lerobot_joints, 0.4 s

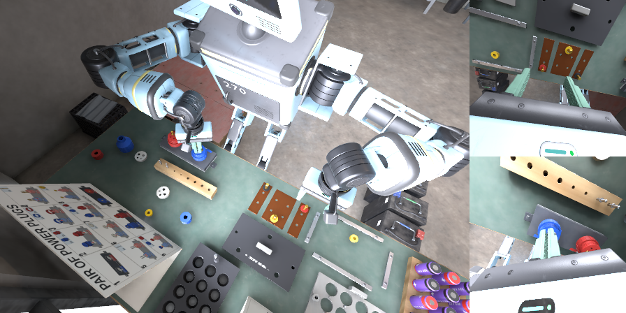R joints 118 24 -93 123 91 -87 62, 360 -54 91, 0 0 -100, 60 -80 0, 3. L joints 124 78 -84 126 -79 100 -130, 377 360 174, -1 -1 -100, 1 -100 1, 68. Torso joints 418. Base. Camera 686 270 754, -47 -25 -85, -51 86 3
{"right_j1.pos": 118.0, "right_j2.pos": 24.5, "right_j3.pos": -92.8, "right_j4.pos": 122.8, "right_j5.pos": 91.1, "right_j6.pos": -87.2, "right_j7.pos": 61.5, "right_grip.pos": 3, "left_j1.pos": 124.5, "left_j2.pos": 77.6, "left_j3.pos": -84.2, "left_j4.pos": 125.6, "left_j5.pos": -79.0, "left_j6.pos": 100.4, "left_j7.pos": -130.4, "left_grip.pos": 62, "t1.pos": 418.1, "forward.pos": 0.0, "left.pos": 0.0, "turn_left.pos": 0.0}

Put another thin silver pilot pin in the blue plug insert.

{"right_j1.pos": 117.1, "right_j2.pos": 24.5, "right_j3.pos": -93.5, "right_j4.pos": 122.8, "right_j5.pos": 89.8, "right_j6.pos": -86.7, "right_j7.pos": 61.5, "right_grip.pos": 0, "left_j1.pos": 124.5, "left_j2.pos": 77.6, "left_j3.pos": -84.2, "left_j4.pos": 125.7, "left_j5.pos": -79.0, "left_j6.pos": 100.4, "left_j7.pos": -130.4, "left_grip.pos": 62, "t1.pos": 418.1, "forward.pos": -0.2, "left.pos": 0.0, "turn_left.pos": 0.0}
